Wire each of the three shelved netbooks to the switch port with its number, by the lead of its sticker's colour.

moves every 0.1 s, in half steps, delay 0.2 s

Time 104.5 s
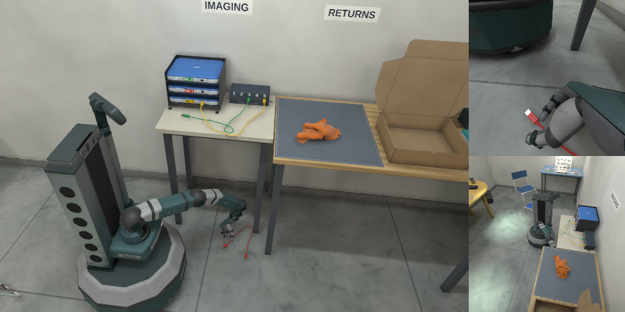C539 R496923562509579439415538536019t520506624i520541616m506540564e456821548

R503510500
R500506500
R499504499
hold
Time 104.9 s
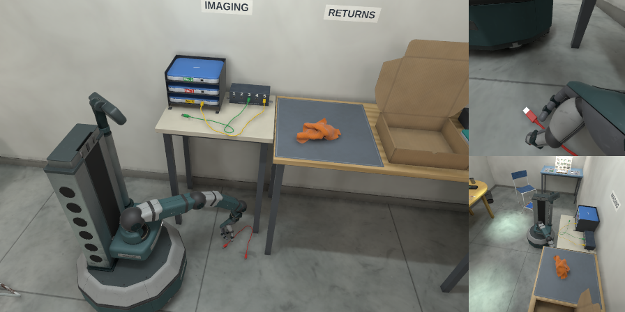C539 R496926562510579439415539537019t520506624i520541616m506540564e456823548

hold
R489508494499500501500
R479518487
R473524484499500504500
R476526484
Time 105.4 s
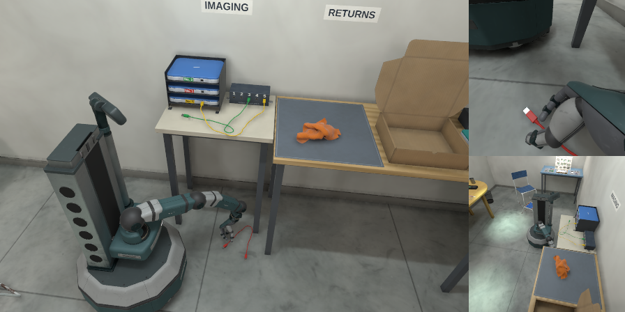C539 R495927561509579439415538536019t520506624i520541616m506540564e456822548

R482528490
R490526493500500500500
R496522496
R500516500
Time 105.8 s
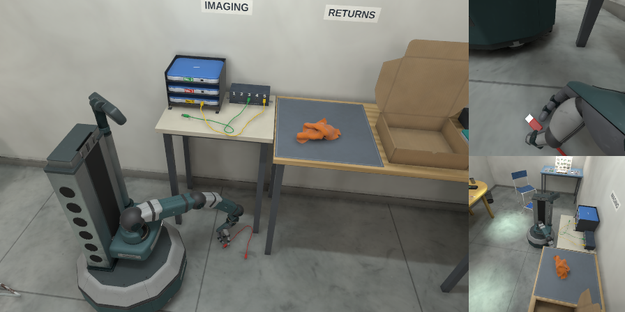C539 R491932558508578438415537536019t520506624i520541616m506540564e456824548

R500510500
Ri501503502
Ri501505503m500501500
Ri502507504m500501500
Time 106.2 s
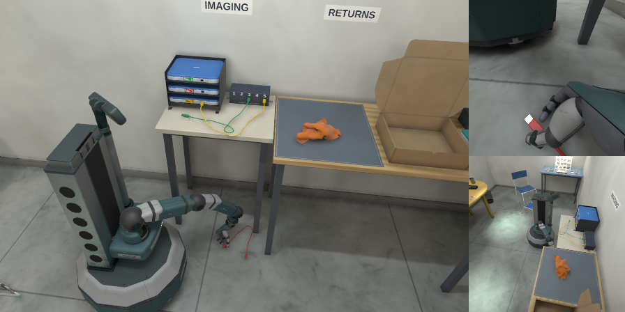C539 R490934558508578438414537536018t520506624i520539614m505540564e456826548

Ri502508505m500501500
R497502500i502510506
R499498499500500500500i501511507
Ri499511507m501499500
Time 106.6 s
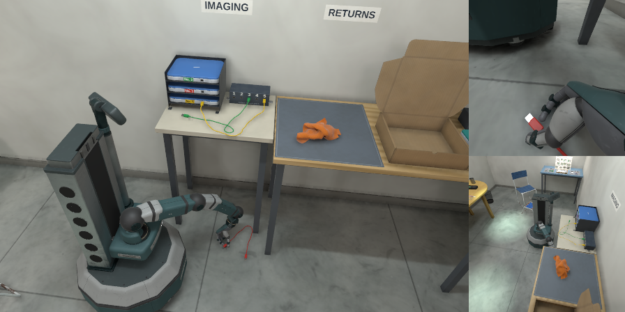C539 R491934558509579439414537536019t520506624i520540615m505541564e456825548

Ri499509505m500499500
R497502500500500500500i498507503
Ri499505502
Ri500504501
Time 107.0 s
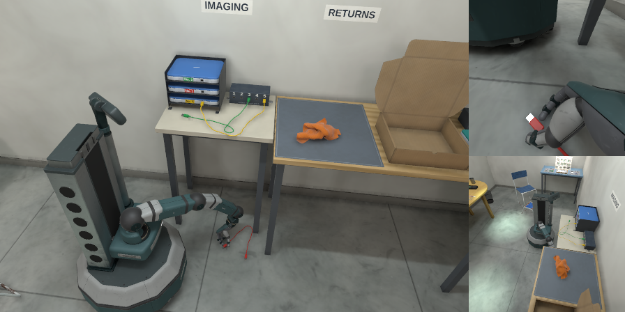C539 R491933558509579439414537536020t520506624i520543618m506540564e456824548

Rt500515500i501501500
Ri501500499
R500502500i501499499
Rt499513500i500498499
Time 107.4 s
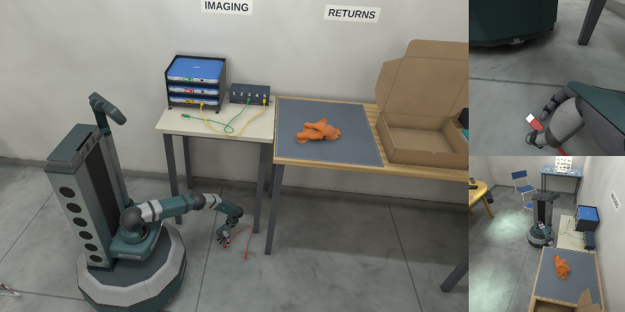C539 R491934558509579439414537536013t520513625i520543616m505540564e456824548

Rt499518499i499496498
Rt499522497i499494497
Rt499524496i499492496
Rt499524495i500490495
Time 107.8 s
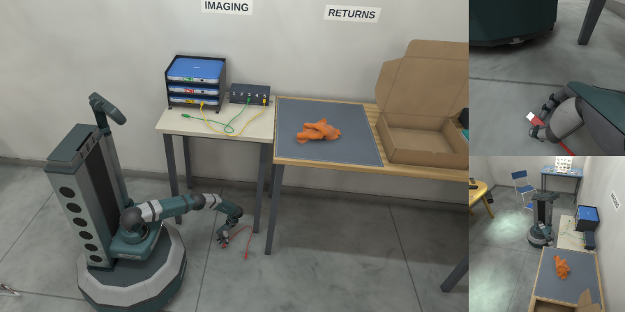C539 R491933558509579439414537536008t520518626i520543617m505540564e456824548

Ri499487493
Rt500522495i497486491
hold
hold
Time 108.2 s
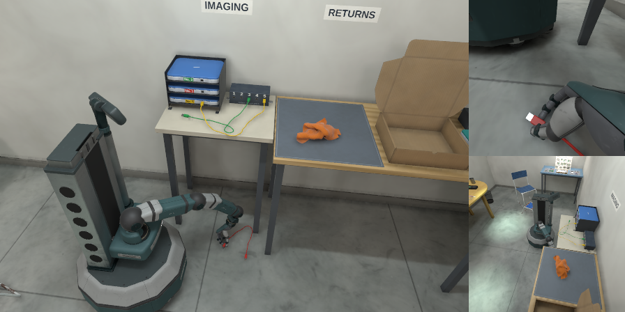C539 R491933558509579439414537536007t518520626i521544618m505540564e456824548

hold
hold
hold
R499500499
R499494499
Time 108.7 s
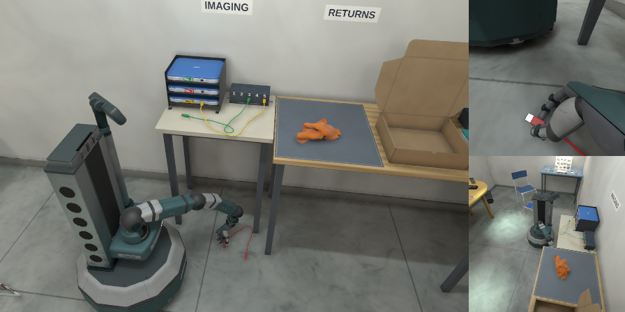C539 R491933558509579439415538536007t518520626i521543618m505540564e456824548

R499474499500500500500
R500448494500504497500
R499418484499518487500
R494400475497532477500
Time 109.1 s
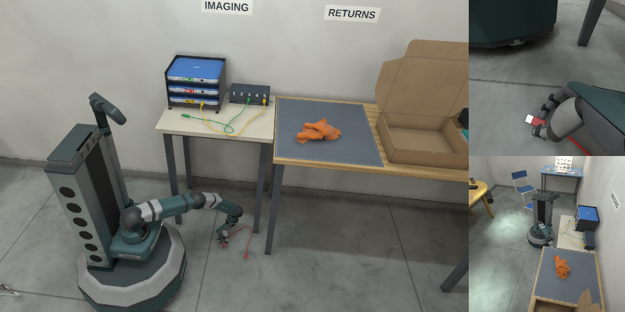C539 R491930558509579439415538536006t516521625i521543618m505540564e457817548

R492392463496546470500
R490392456494554469500
R492394458494558469500
R493398462496560470500
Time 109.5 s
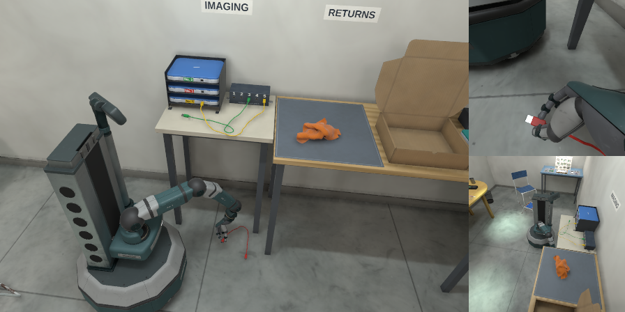C539 R489909552507576435434552554006t515521625i521543618m505540564e456785543

R496400467497562472500
R496398473497562475500
R497398477499562479500
R499398479500564480500
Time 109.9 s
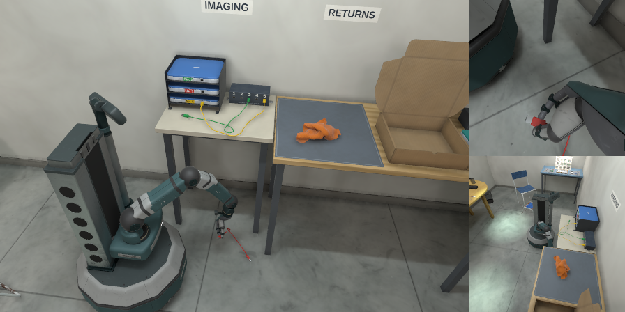C539 R487885544492574434481564574006t515521625i521544618m505540564e448761533

R500398483500564480500
R500398483502564482500
R499398484503564483500
R499398484504566484500
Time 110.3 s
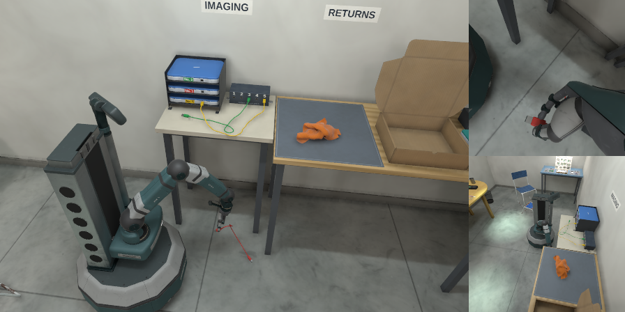C539 R486866540476577441521564574006t515521625i521544618m505540564e436744524

R497396483506566486500
R497396483507566487500
R494394483507566487500
R493392484510564487500
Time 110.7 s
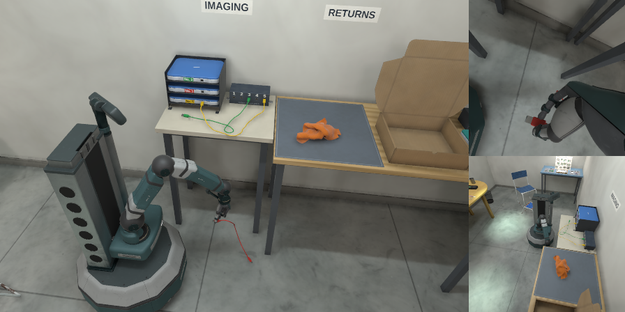C539 R485845537461583459560556557006t515521625i521544618m505540564e421733516

R490388484511564489500
R490386484513564487500
R489384486514564489500
R487380487517564489500
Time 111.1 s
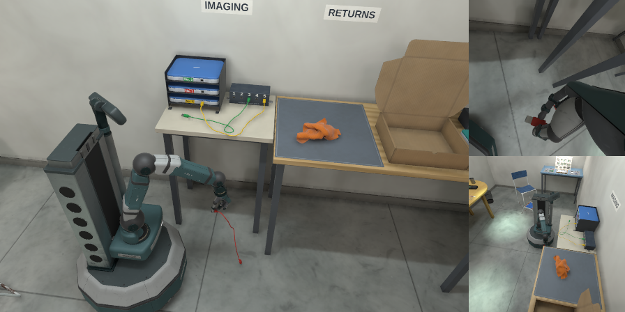C539 R483822536456589486585546526006t515521625i521544618m505540564e403726509

R484380490517562489500
R482378490518562490500
R482378493520560492500
R482382496521556490500
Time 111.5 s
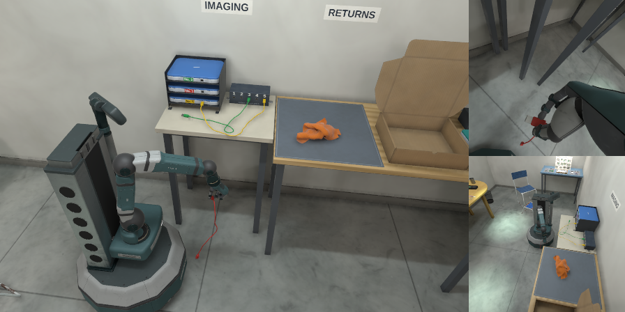C539 R481797534464592516592537490006t515521625i521544618m505540564e385724504

R483404497518544493500
R490446499511526497500
R499482499
hold
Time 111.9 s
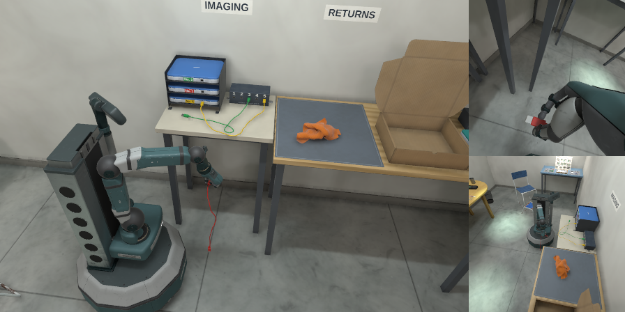C539 R477775534480590539586535463006t515521625i521544618m505540564e375725502

hold
hold
hold
hold
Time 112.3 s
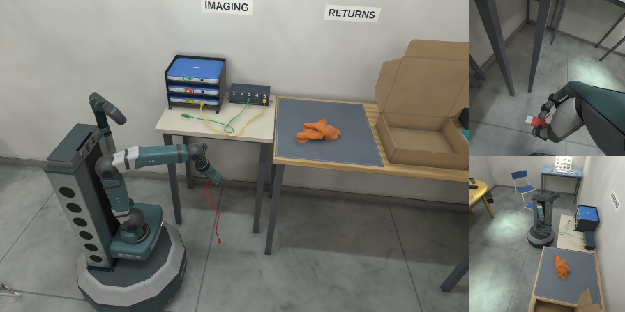C539 R478775534481590540585536461006t515521625i521544618m505540564e375724502

R500500500
hold
hold
hold
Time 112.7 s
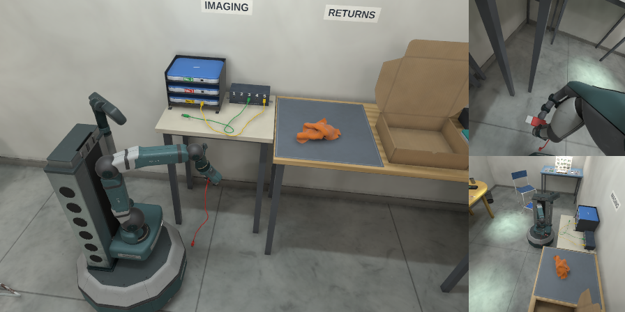C539 R478775534480590540585536461006t515521625i521544618m505540564e375724502

hold
hold
hold
hold
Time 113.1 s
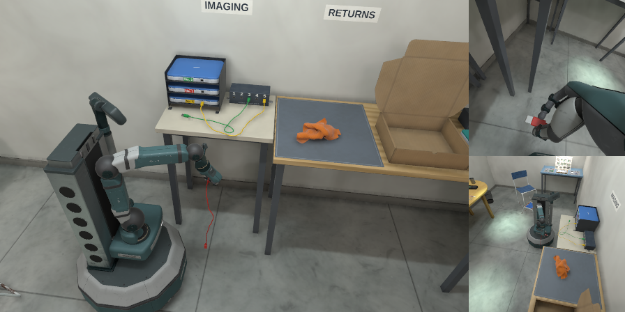C539 R478775534480590540585536461006t515521625i521544618m505540564e375724502

hold
hold
hold
hold
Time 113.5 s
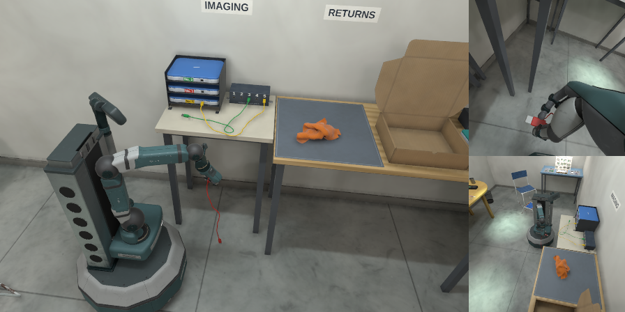C539 R478775534480590540585536461006t515521625i521544618m505540564e375724502

hold
hold
hold
hold
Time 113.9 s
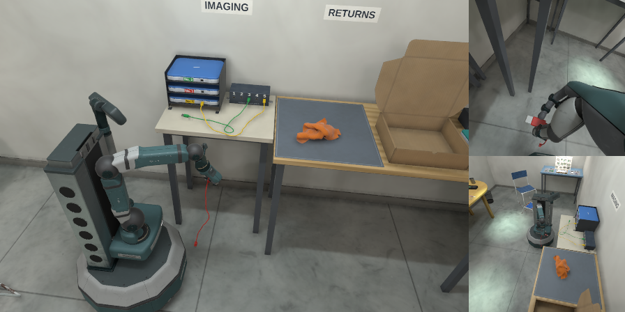C539 R478775534480590540585536461006t515521625i521544618m505540564e375724502

hold
hold
hold
hold
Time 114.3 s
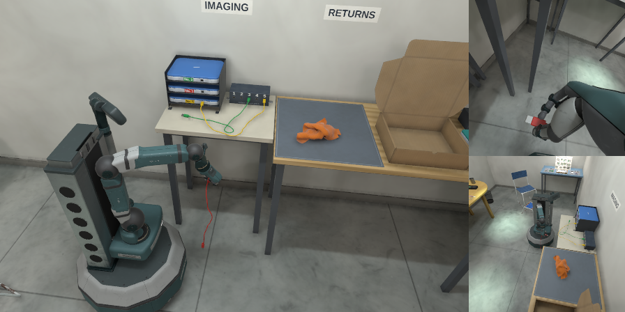C539 R478775534480590540585536461006t515521625i521544618m505540564e375724502

hold
R500498500
R500492500
R500484500e500486500
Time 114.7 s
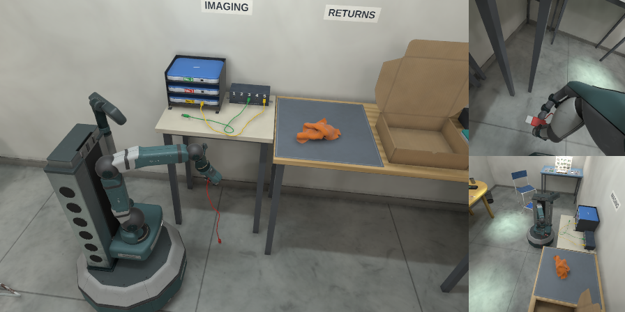C539 R478775534480590540585536461006t515521625i521544618m505540564e375724502

R500478500e500476500
R500472500e500468500
R500466500e500464500
R499458499e500458500
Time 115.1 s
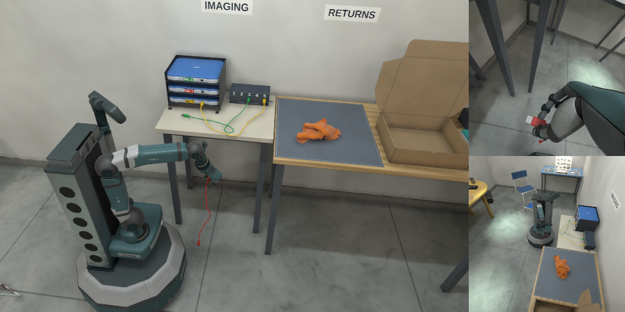C539 R478771535481590540585536461006t515521625i521544618m505540564e375720502

R499454499e500456500
R500448500e500456500
R501446499e501456501
R501452499e500456500
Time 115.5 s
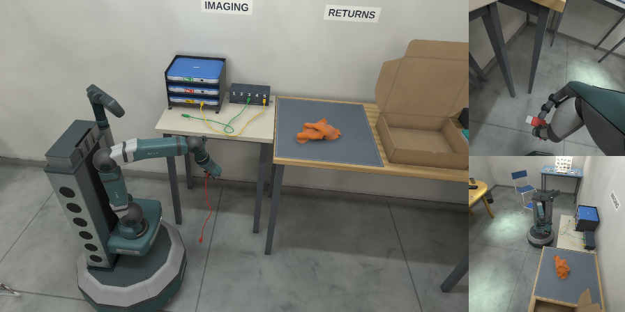C539 R477762534480590540585536461006t515521625i521544618m505540564e375712502

R500456500e500456500
R500456500e500456500
R500456500e500456500
R500456500e500456500
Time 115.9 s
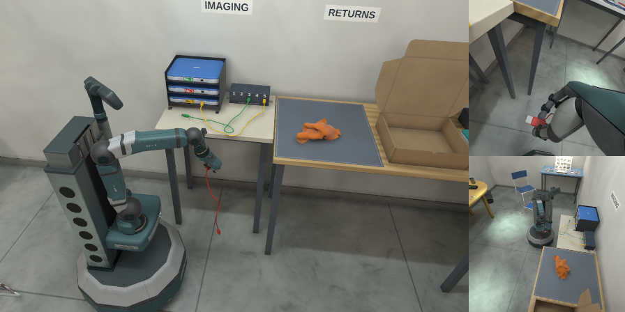C539 R477752534480590540585536461006t515521625i521544618m505540564e375702502

R500456500e500456500
R500454500e500456500
R500458500e500456500
R500456500e500456500
